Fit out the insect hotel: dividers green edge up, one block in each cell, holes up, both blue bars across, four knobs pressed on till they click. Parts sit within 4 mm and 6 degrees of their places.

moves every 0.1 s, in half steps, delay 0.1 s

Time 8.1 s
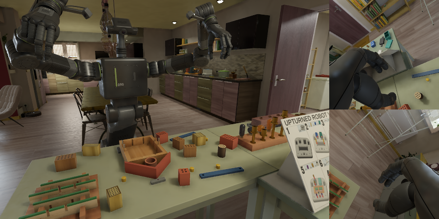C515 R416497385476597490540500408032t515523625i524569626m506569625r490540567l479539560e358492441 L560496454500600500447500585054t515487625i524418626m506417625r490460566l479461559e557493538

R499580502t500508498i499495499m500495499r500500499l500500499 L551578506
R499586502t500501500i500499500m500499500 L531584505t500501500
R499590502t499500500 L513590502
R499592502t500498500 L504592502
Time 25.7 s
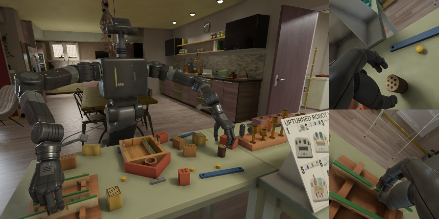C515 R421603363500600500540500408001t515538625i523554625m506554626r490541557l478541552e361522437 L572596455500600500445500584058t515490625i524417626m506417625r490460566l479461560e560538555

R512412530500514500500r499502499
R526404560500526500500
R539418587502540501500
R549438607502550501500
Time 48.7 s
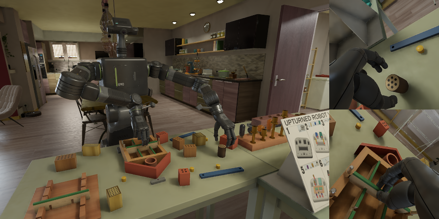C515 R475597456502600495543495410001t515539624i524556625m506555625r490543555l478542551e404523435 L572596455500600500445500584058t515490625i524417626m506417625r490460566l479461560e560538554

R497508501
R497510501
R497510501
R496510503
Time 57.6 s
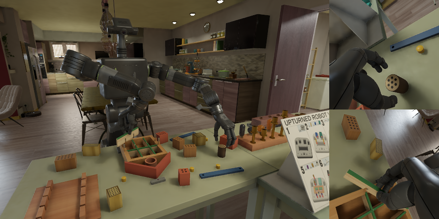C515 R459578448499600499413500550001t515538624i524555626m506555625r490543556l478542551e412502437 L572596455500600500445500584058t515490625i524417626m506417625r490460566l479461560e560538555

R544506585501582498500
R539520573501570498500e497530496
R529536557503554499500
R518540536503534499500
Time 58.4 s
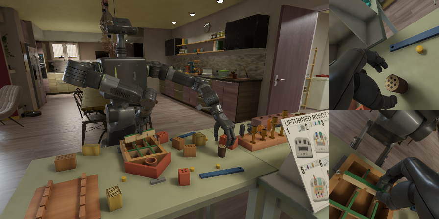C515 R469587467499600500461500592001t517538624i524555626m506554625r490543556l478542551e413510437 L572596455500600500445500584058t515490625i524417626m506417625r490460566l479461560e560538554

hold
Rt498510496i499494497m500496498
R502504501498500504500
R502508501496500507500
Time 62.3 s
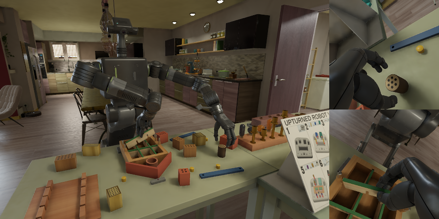C515 R469591467487599495461500592001t514538624i524554625m506555625r490543556l478542551e419512440 L572596455500600500445500584058t515490625i524417626m506417625r490460566l479461560e560538554

R500500500498502508500
R501502498497504519500
R503506499495506531500
R505506498493508537500
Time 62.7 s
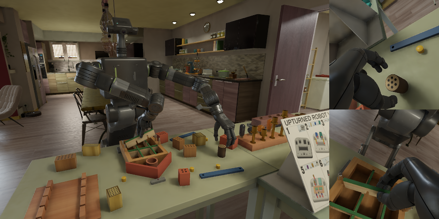C515 R469591466479597494462497593001t514538624i523554625m506555625r490543556l478542551e422513441 L572596455500600500445500584058t515490625i524417626m506417625r490460566l479461560e560538554

R505504498493508532500
R501504498495506524500
R498502499498502513500t504511496e518520513
hold
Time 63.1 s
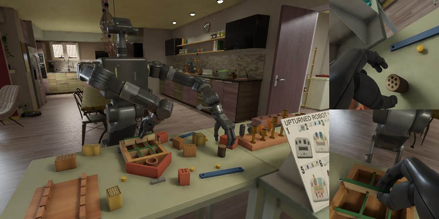C515 R470592466458590492468494595001t514538624i523554625m506555625r490543556l478542551e432517447 L572596455500600500445500584058t515490625i524417626m506417625r490460566l479461560e560538554

hold
hold
hold
R499496502502502496500
R499496502502504492500
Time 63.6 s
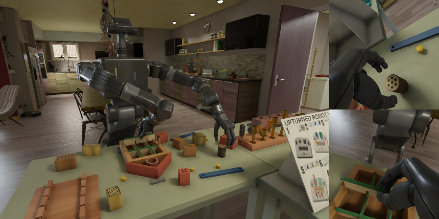C515 R469592466458590492468493594001t515538624i523554625m506555625r490543556l478542551e433518447 L572596455500600500445500584058t515490625i524417626m506417625r490460566l479461560e560538554

R497496501503504490500
R496496500504504491500
R497496501505504489500
R499498502505504489500
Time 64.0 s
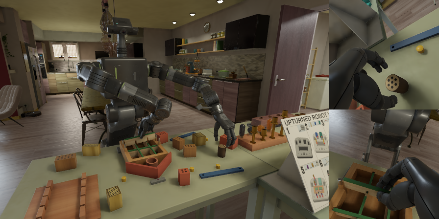C515 R470592466463593495470493595001t515538624i523554625m506555625r490543556l478542551e430518445 L572596455500600500445500584058t515490625i524417626m506417625r490460566l479461560e560538554

R499496502504504488500
R497498501503504490500
R498502499
R497506501501500498500
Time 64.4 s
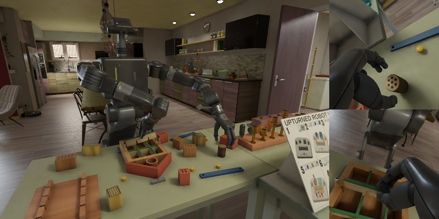C515 R470592466470595499472493596001t515538624i523554625m506555625r490543556l478542551e426517443 L572596455500600500445500584058t515490625i524417626m506417625r490460566l479461560e560538554

R497508501
R497508501
R497510501
R497510501
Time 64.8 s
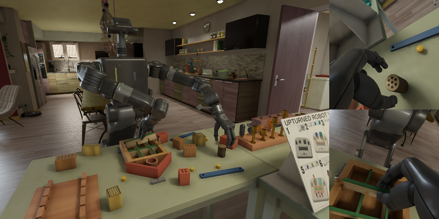C515 R470594466470595499472492596001t515538624i523554625m506555625r490543556l478542551e426518443 L572596455500600500445500584058t515490625i524417626m506417625r490460566l479461560e560538554

R497508501
R497508501
R497510501
R497510501
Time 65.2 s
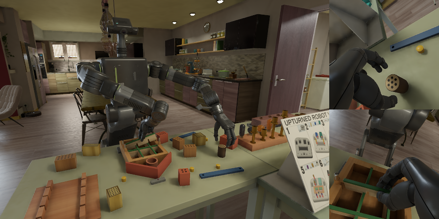C515 R470596466470595499472492596001t515538624i523554625m506555625r490543556l478542551e426520443 L572596455500600500445500584058t515490625i524417626m506417625r490460566l479461560e560538554

R497498501
R497496501t500510497
hold
hold
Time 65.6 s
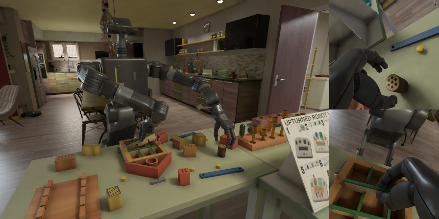C515 R470596466470595499472492596001t516538624i523554625m506555625r490543556l478542551e426520443 L572596455500600500445500584058t515490625i524417626m506417625r490460566l479461560e560538554

hold
hold
R497486501
R497476501
R497470501
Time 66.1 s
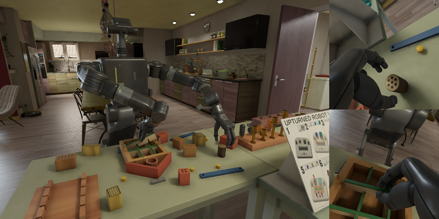C515 R470596466470595499472492596001t516538624i523554625m506555625r490543556l478542551e426520443 L572596455500600500445500584058t515490625i524417626m506417625r490460566l479461560e560538554

R497472501
Rt499510497
R497492501
hold
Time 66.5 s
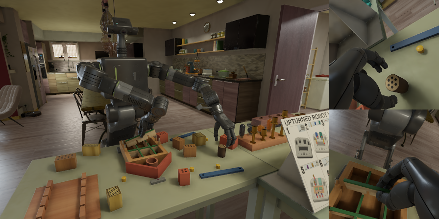C515 R470591466470595499472493596001t516538624i523554625m506555625r490543556l478542551e426517443 L572596455500600500445500584058t515490625i524417626m506417625r490460566l479461560e560538554

hold
R497500501498498508500
R497504501495494515500
R499506502491490522500
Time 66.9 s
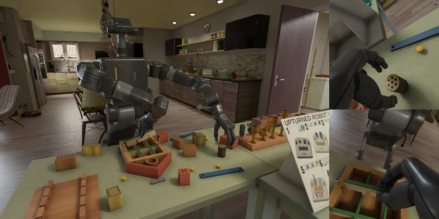C515 R470591466468595498472492596001t515538624i523554625m506555625r490543556l478542551e426517443 L572596455500600500445500584058t515490625i524417626m506417625r490460566l479461560e560538554

R501506503487490527500e552522535
R501504503487490525500e537530532
R498504504491492518500
R496502500495496511500e515520514
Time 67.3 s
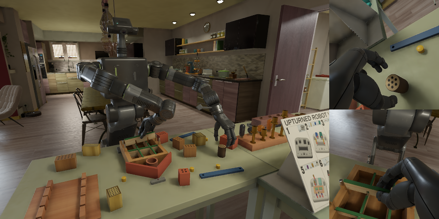C515 R470592466453588489466494594001t515538624i523554625m506555625r490543556l478542551e435521449 L572596455500600500445500584058t515490625i524417626m506417625r490460566l479461560e560538554

R496500500
hold
hold
R497498501501500498500
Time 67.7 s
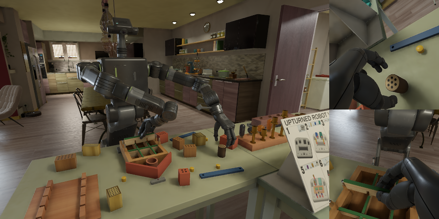C515 R470592466449585486465494594001t515538624i523554625m506555625r490543556l478542551e437523451 L572596455500600500445500584058t515490625i524417626m506417625r490460566l479461560e560538554

R499496502500502496500
R499496502502504492500t498510497e485506490
R498500499501504494500
R496508500e492520498
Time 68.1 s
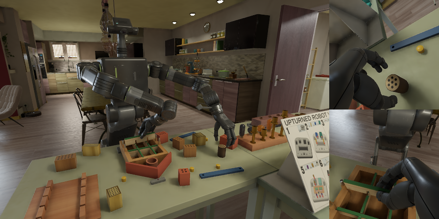C515 R470592466452587488467495594001t515538624i523554625m506555625r490543556l478542551e435523450 L572596455500600500445500584058t515490625i524417626m506417625r490460566l479461560e560538554

R497510501e496522503
R496510503e498522504
R497508501e498516504
R496508503e498518504
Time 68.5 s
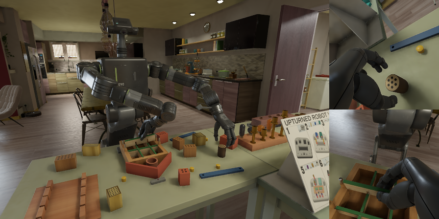C515 R470594466452587488467495594001t515538624i523554625m506555625r490543556l478542551e434527449 L572596455500600500445500584058t515490625i524417626m506417625r490460566l479461560e560538554

R497508501e496518504
R497508501e497518505
R497510501e497516505
R497510501e497516505
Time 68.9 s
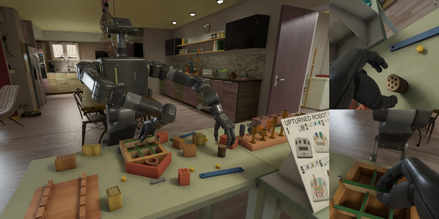C515 R470597466452587488467495594001t514538624i523554625m506555625r490543556l478542551e433531450 L572596455500600500445500584058t515490625i524417626m506417625r490460566l479461560e560538554

R497508501e497516505
R497508501e499516506
R497508501e499516506
R497508501e501516507
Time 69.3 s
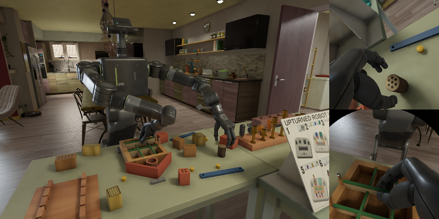C515 R470599466452587488467495594001t514538624i523554625m506555626r490543556l478542551e433534451 L572596455500600500445500584058t515490625i524417626m506417625r490460566l479461560e560538554

R498510499
R498510499t500510497i499495498m500493497
R497496501
hold
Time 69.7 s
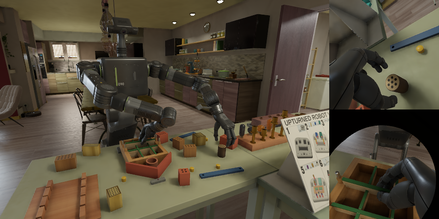C515 R470600466452587488467495594001t514539624i523554625m506555626r490543556l478542551e433537452 L572596455500600500445500584058t515490625i524417626m506417625r490460566l479461560e560538554

R496494498
hold
hold
hold
hold
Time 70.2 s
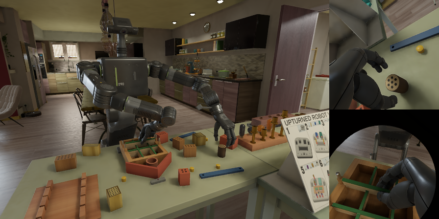C515 R470600466452587488467495594001t514538624i523554625m506555626r490543556l478542551e433536452 L572596455500600500445500584058t515490625i524417626m506417625r490460566l479461560e560538554

R497498501
R496498503
Rt502510496
R497500501
R498500499
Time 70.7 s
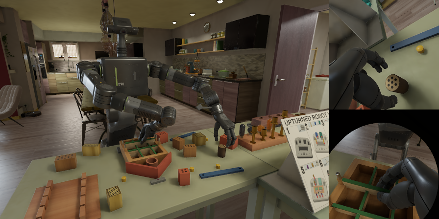C515 R470600466452587488467495594001t514538624i523554625m506555626r490543556l478542551e433536451 L572596455500600500445500584058t515490625i524417626m506417625r490460566l479461560e560538554

hold
R498498499
R499498497
R499500497
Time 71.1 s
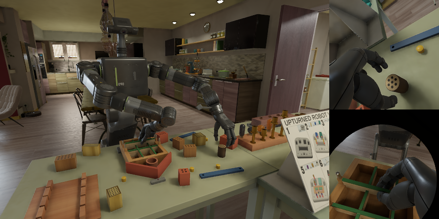C515 R470600466452587488467495594001t514538624i523554625m506555626r490543556l478542551e433536452 L572596455500600500445500584058t515490625i524417626m506417625r490460566l479461560e560538554

R499500497
hold
R499498497
hold
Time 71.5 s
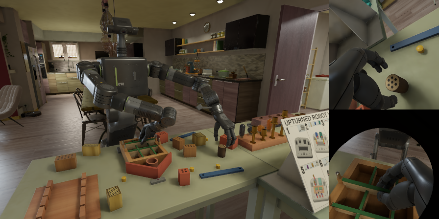C515 R470600466452587488467495594001t514538624i523554625m506555626r490543556l478542551e433537452 L572596455500600500445500584058t515490625i524417626m506417625r490460566l479461560e560538554

R498500499
hold
R496500503
R496502503
